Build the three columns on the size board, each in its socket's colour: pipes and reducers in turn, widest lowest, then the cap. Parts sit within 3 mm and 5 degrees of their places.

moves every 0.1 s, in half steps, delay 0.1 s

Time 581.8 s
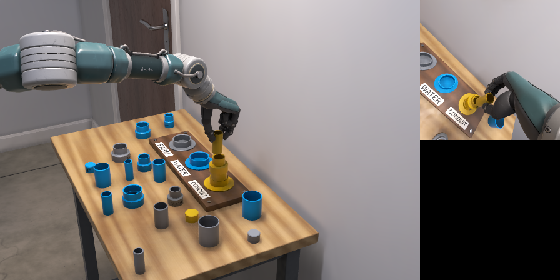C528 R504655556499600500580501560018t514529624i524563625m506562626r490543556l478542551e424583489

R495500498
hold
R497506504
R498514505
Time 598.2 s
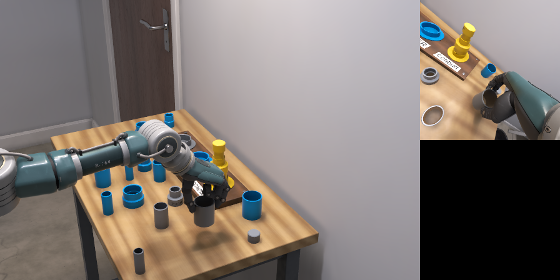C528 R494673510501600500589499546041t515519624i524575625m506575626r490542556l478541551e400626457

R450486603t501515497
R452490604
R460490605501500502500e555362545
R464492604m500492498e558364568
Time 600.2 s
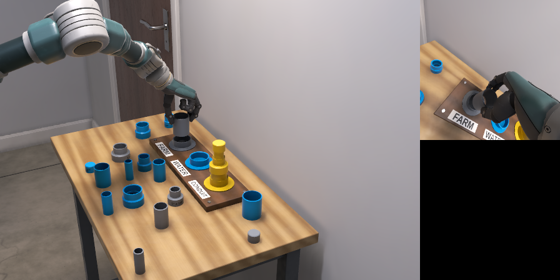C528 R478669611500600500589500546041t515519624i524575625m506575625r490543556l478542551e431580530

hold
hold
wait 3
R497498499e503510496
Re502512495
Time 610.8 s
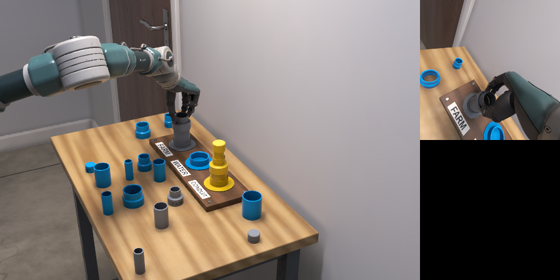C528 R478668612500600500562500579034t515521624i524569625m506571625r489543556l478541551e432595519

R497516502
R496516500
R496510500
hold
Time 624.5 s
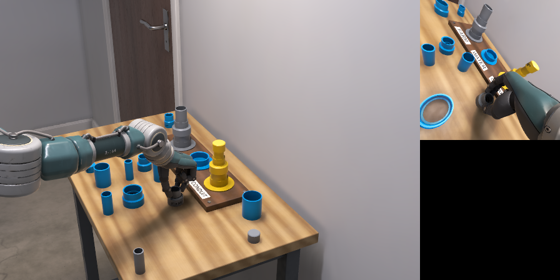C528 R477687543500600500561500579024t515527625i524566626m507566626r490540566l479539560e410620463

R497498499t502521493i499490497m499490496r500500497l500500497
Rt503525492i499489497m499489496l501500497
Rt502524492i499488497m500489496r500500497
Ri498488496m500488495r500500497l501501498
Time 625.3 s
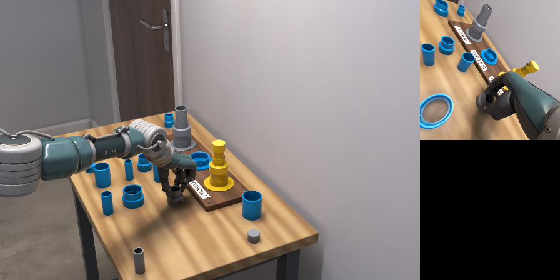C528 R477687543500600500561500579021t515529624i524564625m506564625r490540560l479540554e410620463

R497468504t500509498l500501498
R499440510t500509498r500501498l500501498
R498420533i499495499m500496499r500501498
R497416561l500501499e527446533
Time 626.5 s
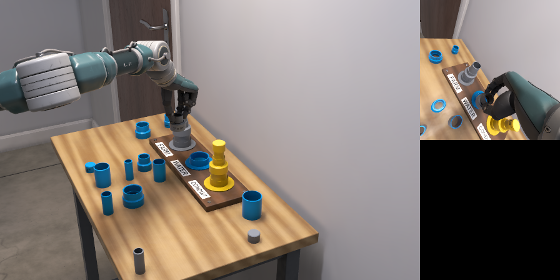C528 R478651583500600500561500579022t515528624i524565626m506565626r490543556l478542551e423593489

R501470609500502500500
R502482606
R500494591
R498502567
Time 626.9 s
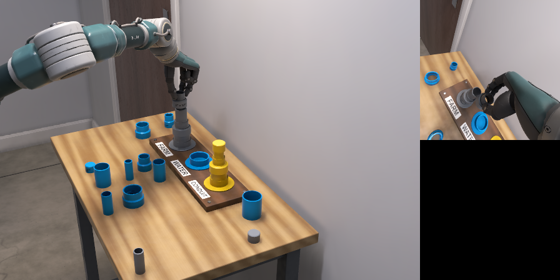C528 R478646606499600499561501579022t515528624i524565626m506565626r490543556l478542551e426585510

R499502535
hold
hold
hold
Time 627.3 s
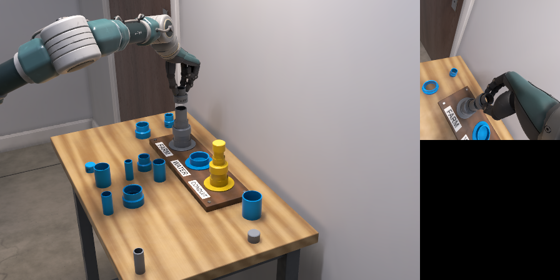C528 R478647612500600500562500579022t515528624i524565626m506565626r490543556l478542551e427585519

hold
hold
R496510500
R496522497
R496526497
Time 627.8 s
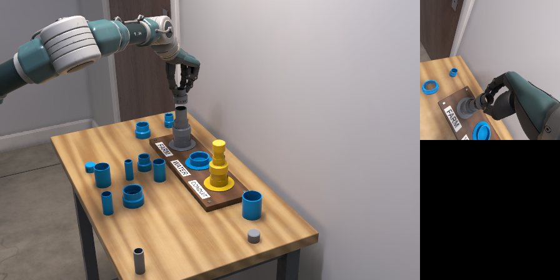C528 R478648612500600500561500579022t515528624i524565626m506565626r490543556l478542551e427585519

R497518499
R496512500
R496512500
R497514499
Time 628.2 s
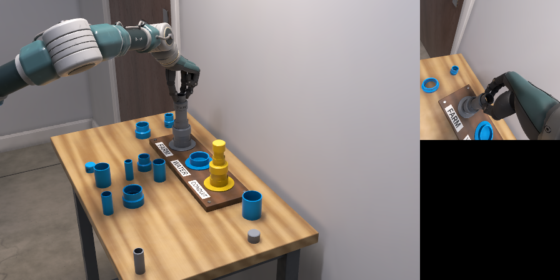C528 R478652612500600500561500579022t515528624i524565626m506565626r490543556l478542551e428587519

R497514499
R496516500
R496516500
R496512500
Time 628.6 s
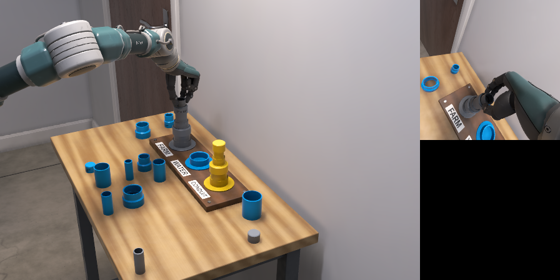C528 R478656612500600500561500579022t515528624i524565626m506565626r490543556l478542551e429587519

hold
hold
hold
R497498499t499504499i500498499m500498499
Rt499500500i500499500m500499500
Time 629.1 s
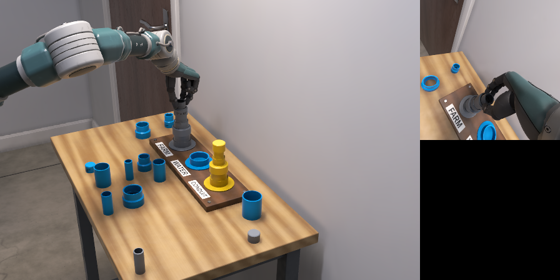C528 R478657612500600500561500579022t515528624i524564626m506565626r490543556l478542551e429588519

Rt500499500i500501500m500501500
Rt501499500i500502500m500502500
Rt501498500i500503500m500503500
Rt500498500i500503500m500503500
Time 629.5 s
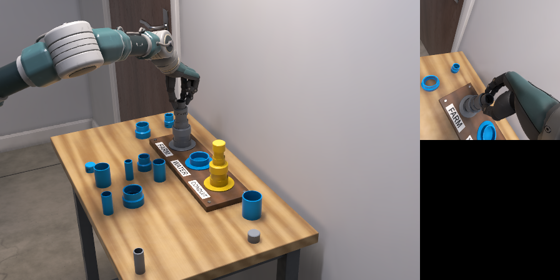C528 R478657612500600500561500579026t515525624i524566626m506566626r490543556l478542551e429588519

Rt500492500i500509500m500508500r500498504l501498502
Rt500493500i500509500m500508500l500499502
Ri500506500r500498507l501498506
R496484497t500499500i500501500m500502500r500500504l500500504
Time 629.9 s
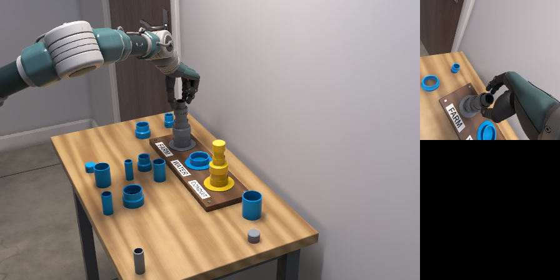C528 R478657612500600500561500579041t515519624i524575626m506575626r490541559l478540553e429588519

R497460490t500499500i500501500m500501500r500500504l500499502
R491452464l500500502
R486468425r500500502
R482490398
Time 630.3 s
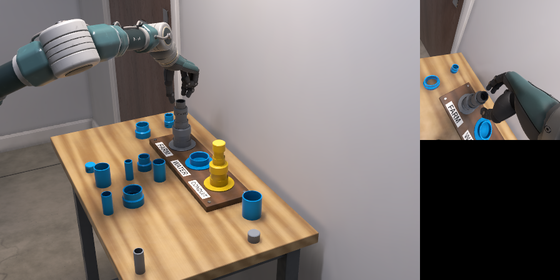C528 R477650607500600500562500579043t515518624i524576626m506576626r490541564l478539557e427586516

R482504389r500499501l500500501
R480510390r500499501
R481514392l501500501
R481514392e469562394
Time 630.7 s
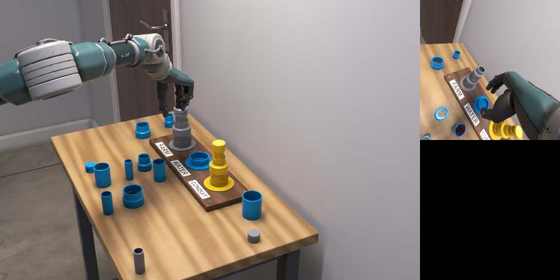C528 R474651583500600500562500579044t515517624i524576626m506576626r490540565l478540559e423589494

R482516389500498500500e463574397
R482516389e457584402
R483514391e452598410
R482514393
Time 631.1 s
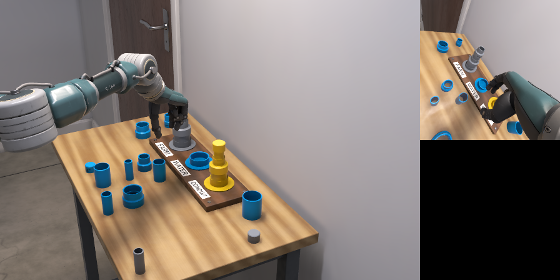C528 R471654560500600501561499579044t515517624i524576626m506576626r490540566l479540559e415603472

R482514393
R483514391
R484516388497500499500
R484516388e442616482
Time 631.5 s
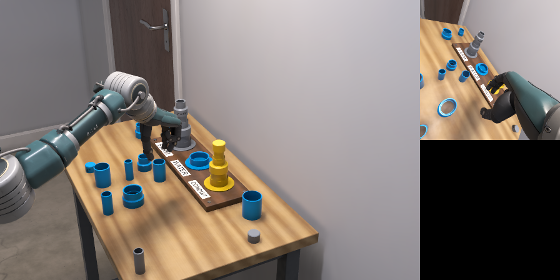C528 R468658537500600501561499579044t515517624i524576626m506576626r490540566l479540559e404630458

R484514388e443592488
R485514387e449574494
R485518387e450564496
R485522387e450552496
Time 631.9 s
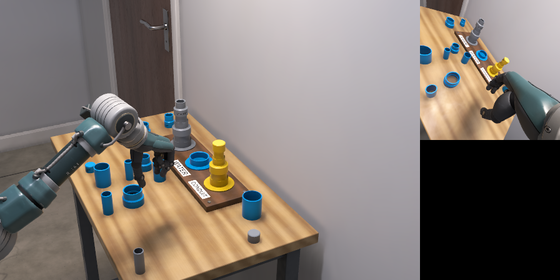C528 R465662514500600500561499579044t515517624i524576626m506576626r490540566l479540559e392652456

R485528390e452542497
R486534391e455536497
R486540396e458530498
R486540409e465522499
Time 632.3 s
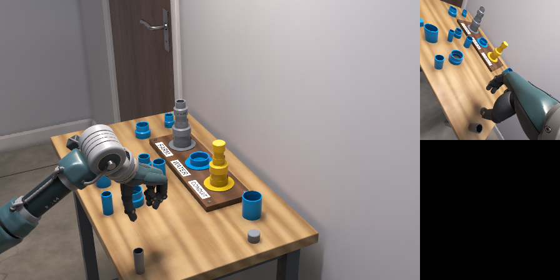C528 R462669491500600500561500579044t515517624i524576626m506576626r490540566l479540559e382662455

R489534431e474514498
R495524457
R498510483
hold
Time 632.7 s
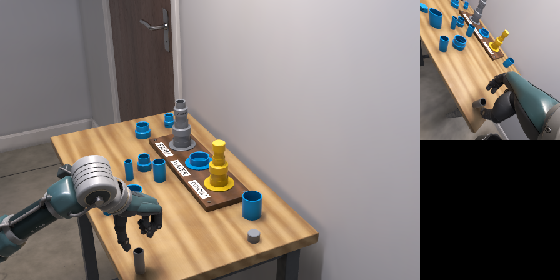C528 R460675478500600500561500579044t515517624i524576626m506576626r490540566l479540559e376666455

R498498501
hold
R498510501t500506500i500493500m500494500
R499530503t500511500i500488500m500488500
R499544503t500512500i500487500m500487500
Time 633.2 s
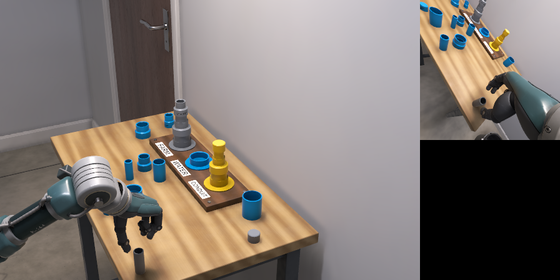C528 R460676478500600500561500579042t515518624i524575626m506575626r490540566l479540559e376666455

R499544503t500511500i500493500m500494500
R500530500t500504500i500495500m500495500
R498516501t500503500
Rt501505498i499495498m500495498
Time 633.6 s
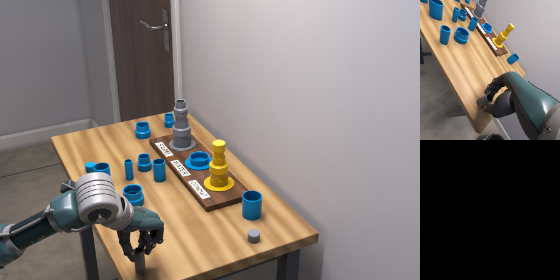C528 R460684478500600500561500579017t515531625i524563626m506564626r490540566l479540559e374669456

Rt501514495i499493497m500494496r500500497l500500497
Rm500494497
Rt501513496i499493498r500500497
Rt501514496i498492498m500493498r500500497l500500498
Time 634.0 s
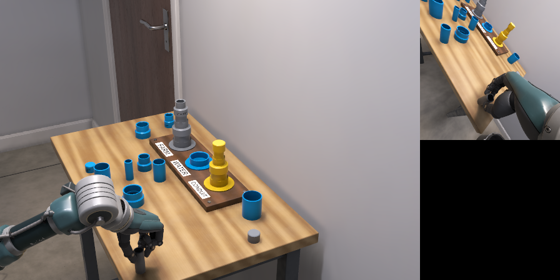C528 R460685478500600500561500579014t515532624i524561625m506561625r491540563l479540557e373670457

Rt501515495m500492497l500501498
Rr500500497l501501498
Rt501513496m499493497r499500497l500501498
Rt501512497i499493498m499494498l500501498
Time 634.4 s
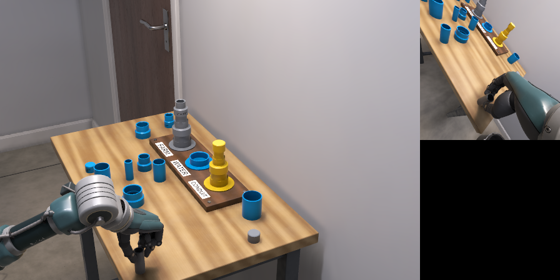C528 R460685478500600500561500579014t515532624i524561625m507561625r491540560l479540554e373669457

Rt501511497r500501498l500500498
Rm500495498r500501498l500501498
R501498502t501510497i499494498
Rt501509497i499495498m500496498r500501499
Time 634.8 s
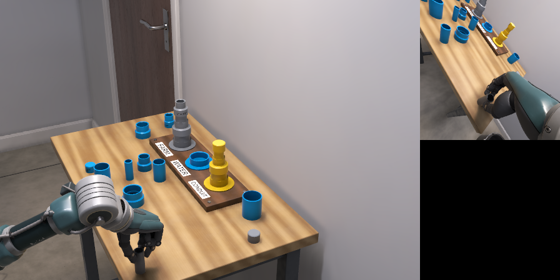C528 R460685478500600500561500579014t515532624i524561625m506561625r490541557l478541552e373669457

Rt501508498
Ri499496499m500497499r500502499
Rt501511497i499495499m500496499
R498494501t501512496i499494498m500495498
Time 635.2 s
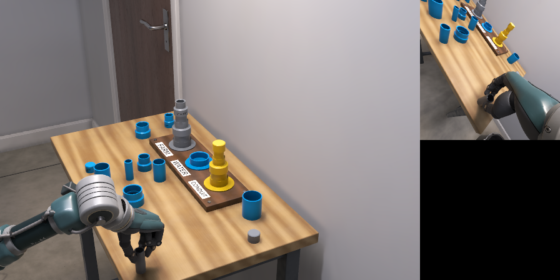C528 R460685478500600500561500579015t515531624i524561625m506561625r490542556l478542551e374669457

R499468503t501511497
R501440513t500509497i499494498
R504428544t500510497m500495498
R508430576
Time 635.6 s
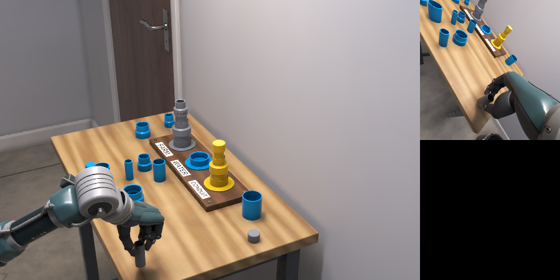C528 R461679479500600500561500579014t515532624i524561625m506561625r490543556l478542551e376667456

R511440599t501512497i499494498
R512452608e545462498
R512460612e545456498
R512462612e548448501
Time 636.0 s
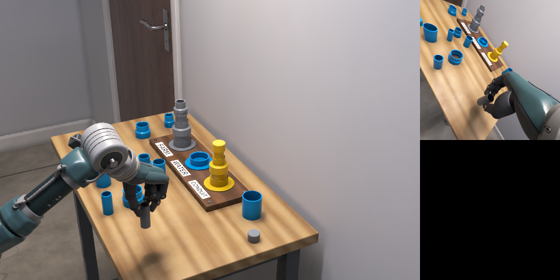C528 R463666497500600499561501579014t515532624i524561625m506561625r490543556l478542551e385661456

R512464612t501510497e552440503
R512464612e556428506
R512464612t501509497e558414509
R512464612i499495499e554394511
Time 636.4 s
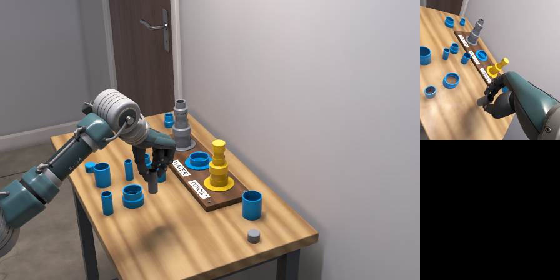C528 R466659521500600499561501579014t515532624i524561625m506561625r490543556l478542551e396647456

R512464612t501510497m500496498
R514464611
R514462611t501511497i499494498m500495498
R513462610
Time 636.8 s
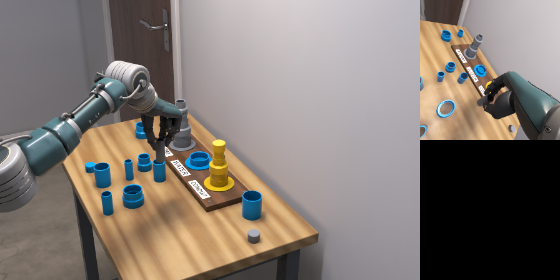C528 R469651544500600499561501579014t515532624i524561626m506561625r490543556l478542551e407621461

R513462610e542390580
R515464610503500501500e539412588
R515464613e537426596
R515466613
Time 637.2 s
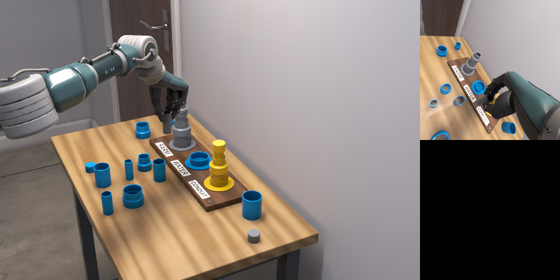C528 R473644567500600499561501579014t515532624i524560625m506561625r490543556l478542551e416596477

R513470614
R513476614
R513486614
R513494610
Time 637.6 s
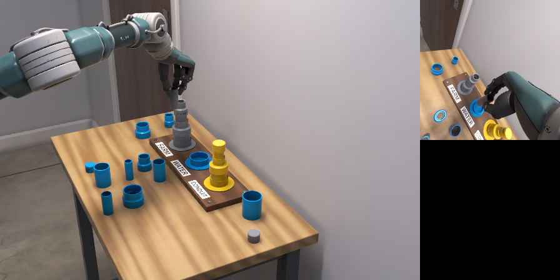C528 R476638591500600500561501579014t515532624i524560625m506561625r490543556l478542551e422584499

R509500591
R507504567501502497500
R503502535
R500500512
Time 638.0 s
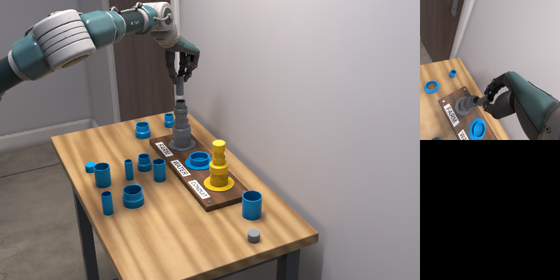C528 R478638611500600500561500579014t515532624i524560625m506561625r490543556l478542551e425582518

R497498499500500500500
hold
hold
hold
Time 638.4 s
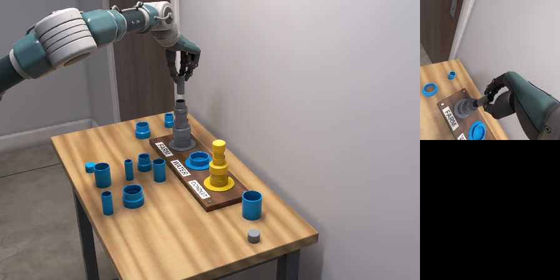C528 R479638612500600500561500579014t515532624i524560625m506561625r490543556l478542551e425582519

hold
hold
R495498498
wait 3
R494506497507500496500
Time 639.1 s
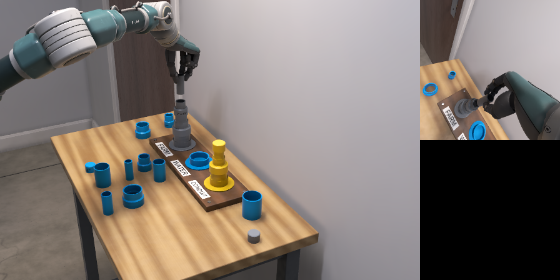C528 R478638612500600500561500579014t515532624i524560625m506561625r490543556l478542551e425582519

R490512494510500494500
R490514494509500495500
R493512499t502511497
R497516502
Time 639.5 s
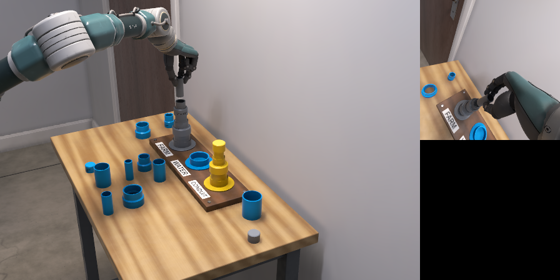C528 R478640611503600505561494579014t515532624i524560625m506561625r490543556l478542551e425582515

R497516502
R496512500
R496510500
R497514499
